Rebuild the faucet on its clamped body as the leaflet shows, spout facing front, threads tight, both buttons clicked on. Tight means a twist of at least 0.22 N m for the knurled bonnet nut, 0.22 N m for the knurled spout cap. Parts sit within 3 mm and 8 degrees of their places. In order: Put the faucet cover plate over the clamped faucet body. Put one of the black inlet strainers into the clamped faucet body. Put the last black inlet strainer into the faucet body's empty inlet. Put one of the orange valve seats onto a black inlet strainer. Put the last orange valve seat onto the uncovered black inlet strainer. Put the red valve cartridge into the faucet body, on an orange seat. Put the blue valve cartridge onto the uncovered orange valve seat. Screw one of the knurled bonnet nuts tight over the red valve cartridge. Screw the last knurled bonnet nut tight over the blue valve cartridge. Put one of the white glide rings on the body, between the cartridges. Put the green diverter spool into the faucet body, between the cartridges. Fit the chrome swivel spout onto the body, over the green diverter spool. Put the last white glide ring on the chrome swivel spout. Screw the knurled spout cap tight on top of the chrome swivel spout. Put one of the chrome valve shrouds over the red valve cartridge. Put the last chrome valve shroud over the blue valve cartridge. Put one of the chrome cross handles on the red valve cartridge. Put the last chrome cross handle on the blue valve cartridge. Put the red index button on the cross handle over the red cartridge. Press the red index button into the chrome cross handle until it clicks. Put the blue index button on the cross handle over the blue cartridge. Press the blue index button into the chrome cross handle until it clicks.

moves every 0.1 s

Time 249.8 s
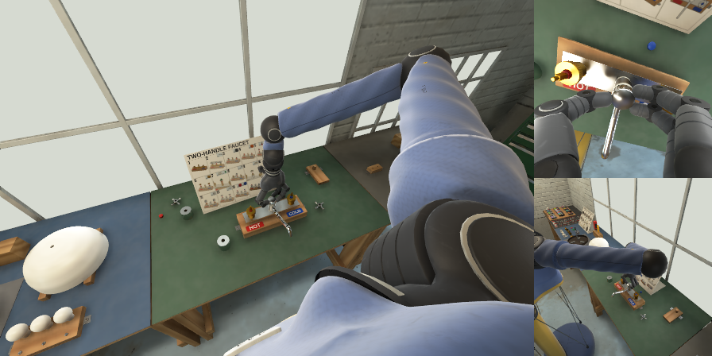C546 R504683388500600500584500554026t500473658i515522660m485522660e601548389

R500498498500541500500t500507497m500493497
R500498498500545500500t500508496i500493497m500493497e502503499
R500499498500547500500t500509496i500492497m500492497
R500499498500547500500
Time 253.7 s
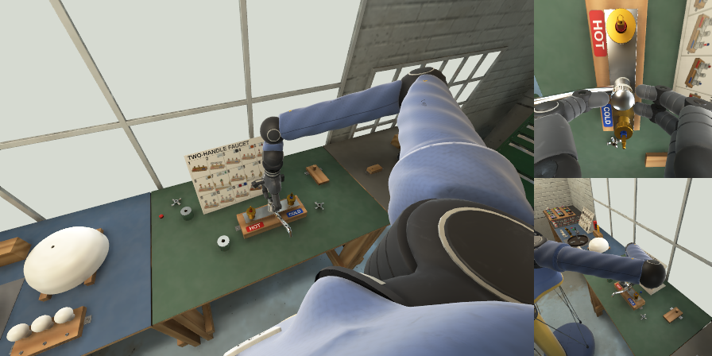C546 R504684388500600500471500596038t500467659i515528661m485528661e604560388

R500498499500496500500t500502500
R500498498500481500500m500500499
R500498498500466500500
R500498498500458500500e500495500
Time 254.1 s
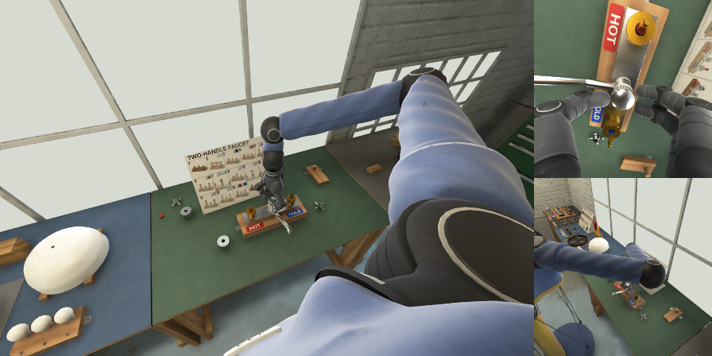C546 R504684388500600500439500579037t500469658i515529661m485529660e605560388

R499498498500455500500
R499498498501453500500
R500499498501453499500
R500499498500453499500e498497501
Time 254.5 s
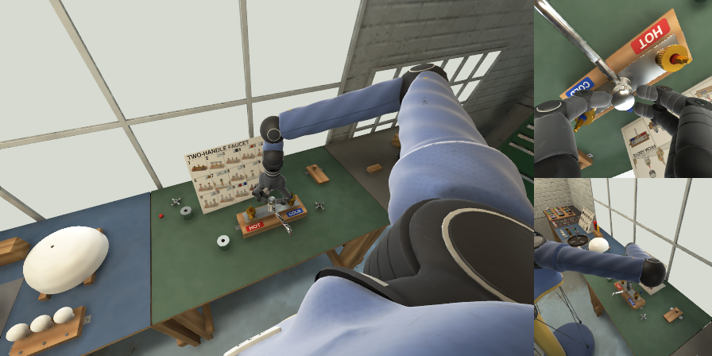C546 R504683388500600500402500520037t500470658i515529661m485529660e604558388

R499499498500453500500
R500498498500453500500
R500498498501453500500e502497499
R500498499501453500500
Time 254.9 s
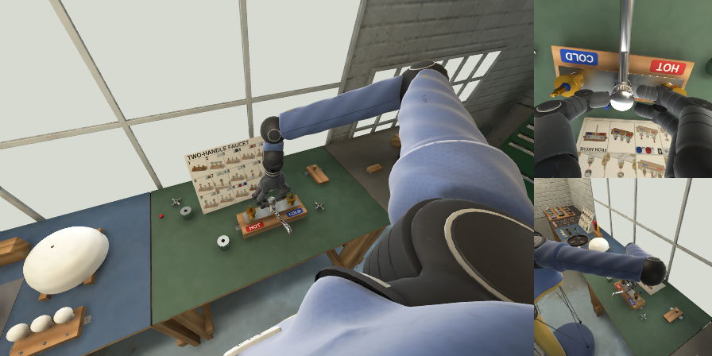C546 R504684388500600500413500450037t500470658i515529661m485529660e604557388

R500499499500453500500e500495500
R500499498500453500500
R500498498501454500500
R500498498501453500500
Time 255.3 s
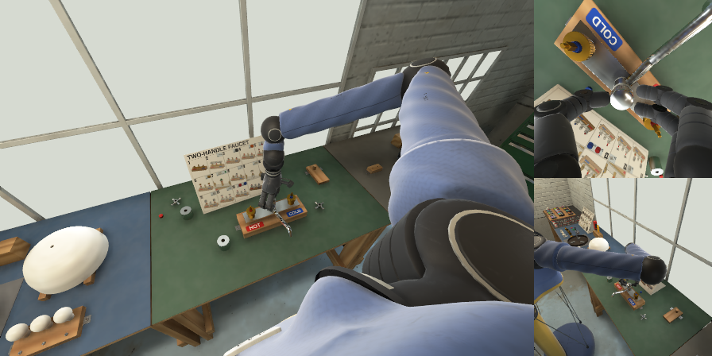C546 R504683388499600500467500406037t500469659i515529661m485529660e604555388

R500499498500453499500e498496501
R500499499500453499500
R499499499500453500500
R500499498500453500500e503497499
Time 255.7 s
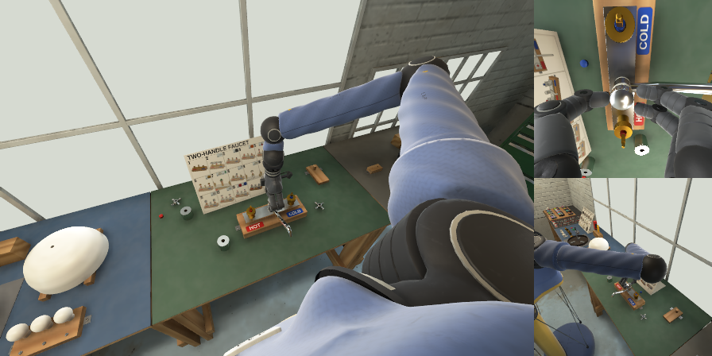C546 R504684388500600499538499407037t500469659i515529661m485529660e603554389

R500498498501453500500
R500498499501453500500
R500498499500454500500e500495500
R500498499500453500500
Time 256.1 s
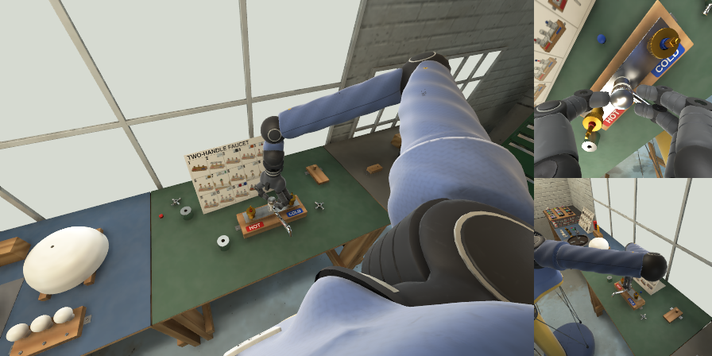C546 R504684388500600499589500455037t500469659i515529661m485529660e602552389

R499499498501453500500
R500499498501453500500e502499499
R500498499500454500500
R500498499500454500500e499496500
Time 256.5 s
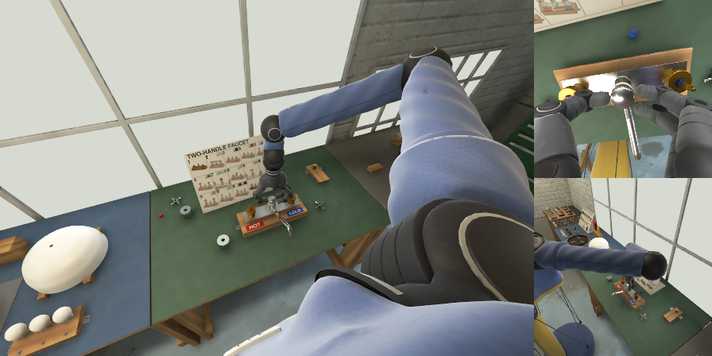C546 R504682388500600500597500525037t500469659i515529661m485529660e601549389

R499498499500455500500
R499499499500459500500
R500499499500473500500
R500498499
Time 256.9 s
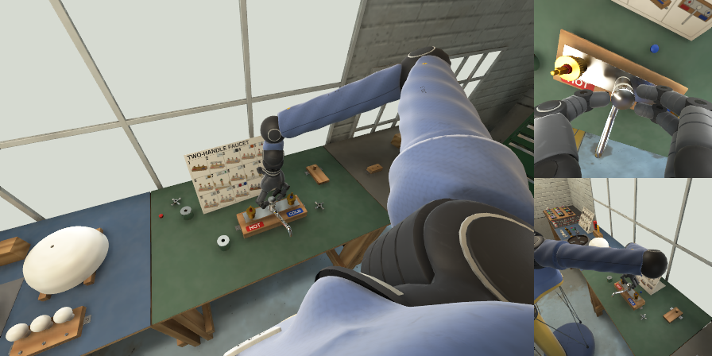C546 R504683388500600499573500568037t500469659i515529661m485529660e601549390

hold
hold
Rt500502500i500497499m500498500
Rt500505500i500494499m500495500
Ri500495500
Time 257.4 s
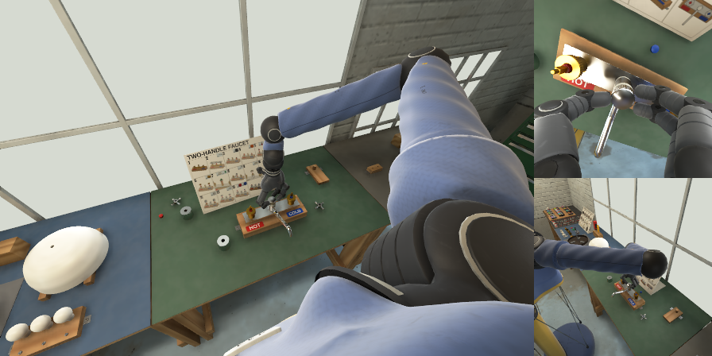C546 R504683388500600499573500568031t500472659i515525660m485526660e601549390

Rt500501500i500495500m500495500
Rt500498500i500495500m500495500
Ri500501500m500495500
Ri500501500m500495500
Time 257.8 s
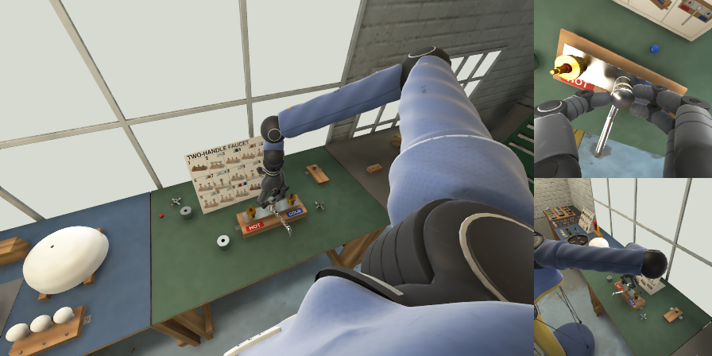C546 R504683388500600499573500568029t500471659i515523660m485521660e601549389

Rt500504499i500497499m500499500
Rt500507497i500494498m500497498
Rt500509496i500493497m500496497
R499499498500501500500t500506498i500494498
R500498498500513500500t500507498i500493498m500494498e502500499
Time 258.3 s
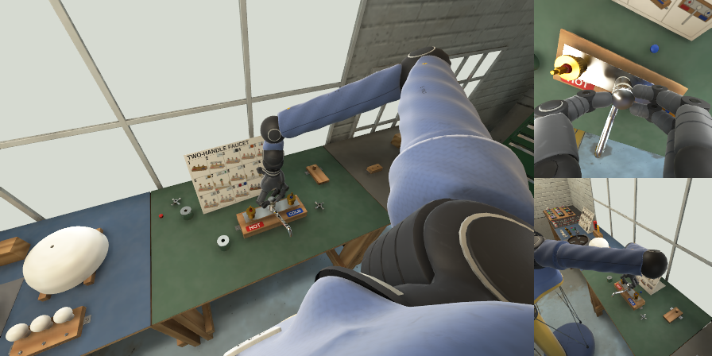C546 R504683388500600499576500565026t500473658i515522660m485521660e601549390

R500498498500530500500
R500499498500541500500m500494497
R500499498500545500500t500508497i500492497m500493497
R500499498500547500500t500509496i500491496m500492496
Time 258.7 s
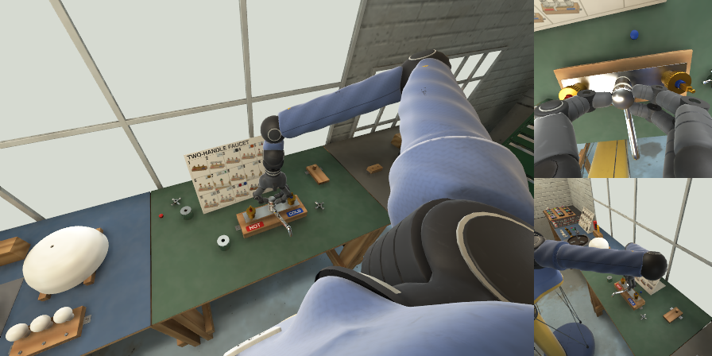C546 R504683388500600500600500509026t500473659i515522660m485521660e602550389

R500499498500547500500e502501499
R500499498500547500500
R500499498500547500500
R500499498500547500500e504505498
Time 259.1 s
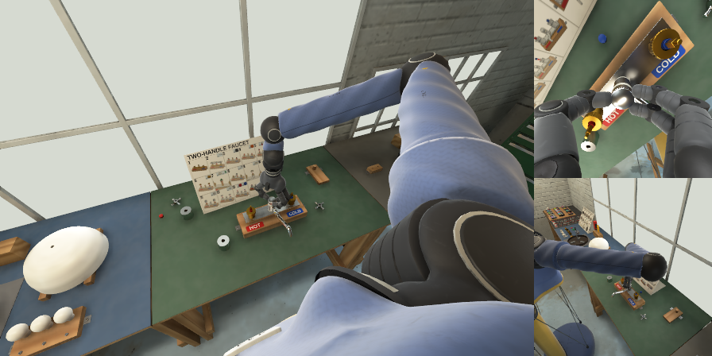C546 R504683388500600500581500441026t500473659i515522660m485521660e602552389

R500499498500547500500
R500499498500547500500
R500499498500547501500e504504497
R500499498500547501500
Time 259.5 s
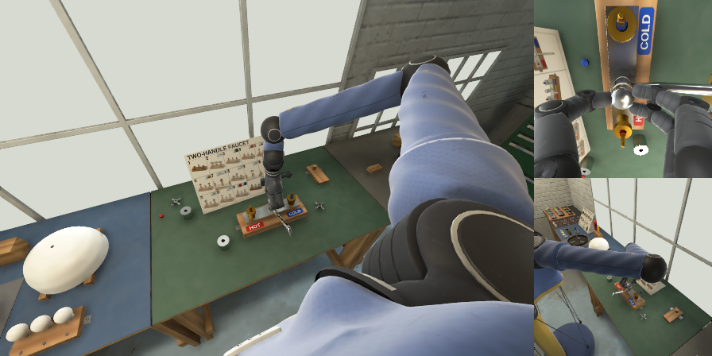C546 R504684388500600500522500402026t500473659i515522660m485521660e603554389

R500499497500547500500
R500499497500547500500e502504500
R500499498500547500500
R500499498500547500500
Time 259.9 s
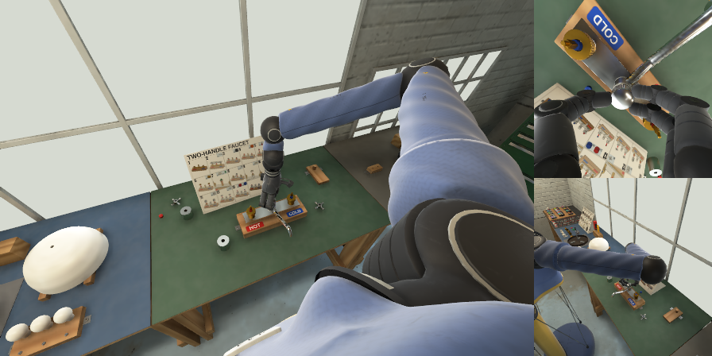C546 R504684388500600500452500412026t500473659i515521660m485521660e603555388

R501499497500547500500e502503499
R501499497500547500500
R500499497500547500500
R500499497500547500500
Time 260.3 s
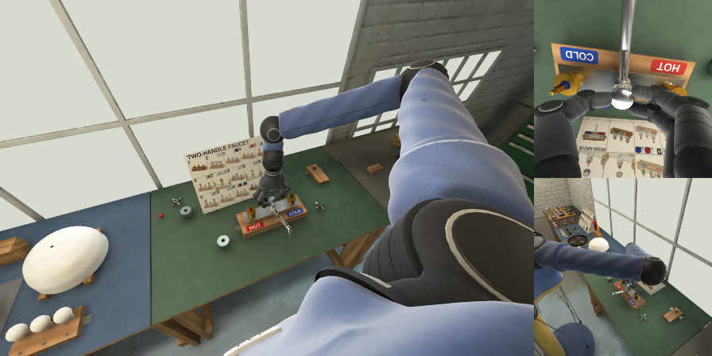C546 R504683388500600500406500466026t500473658i515521660m485521660e603556388

R500499497500547500500e503504499
R500499497500547500500
R500499497500547500500e504502499
R500499497500547500500
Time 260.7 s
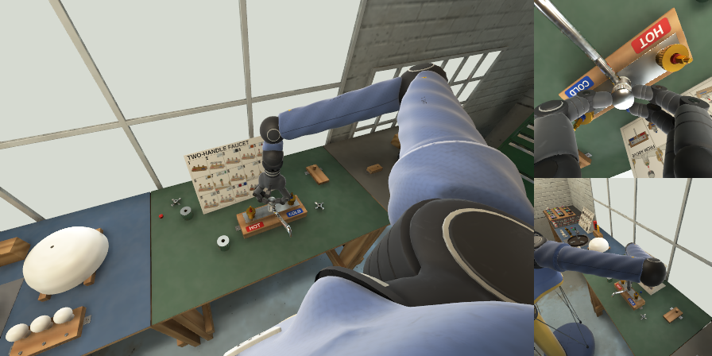C546 R504683388500600500407500536026t500473658i515522660m485521660e604557388

R500499497500547500500
R500499497500546500500e502503499
R500499497500545500500
R500499497500543500500
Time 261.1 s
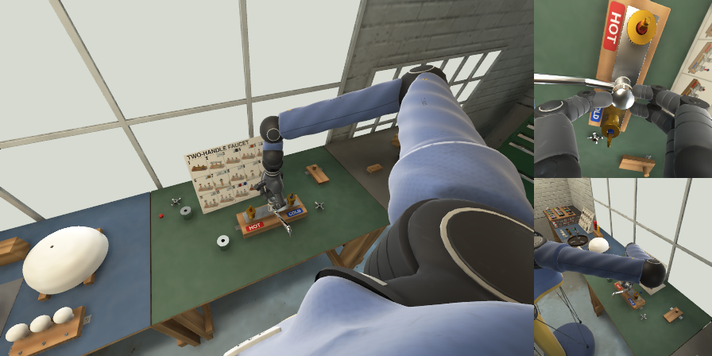C546 R504684388501600500452500587026t500473658i515522661m485521660e604559388

R500499497500532500500
R499499498500515500500
Re502498499
hold
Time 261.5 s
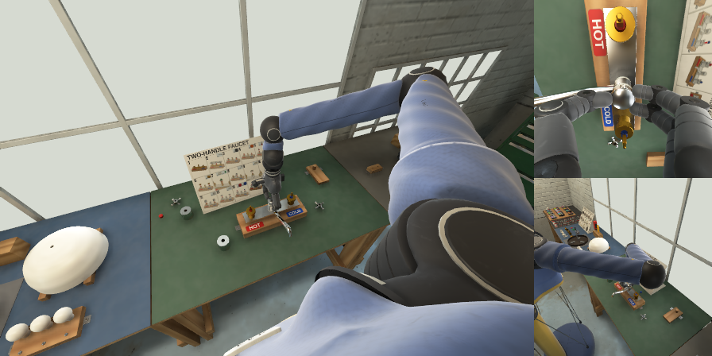C546 R504684389500600500472500596026t500473658i515522661m485521660e604560388

hold
Rt500504499i500495498m500496498
Rt500501500i500499500m500499500
Rt500498500i500502500m500502500
Rt500497500i500503500m500503500
R499499498t500496500i500504500m500504500
Rt500496500i500506500m500507500
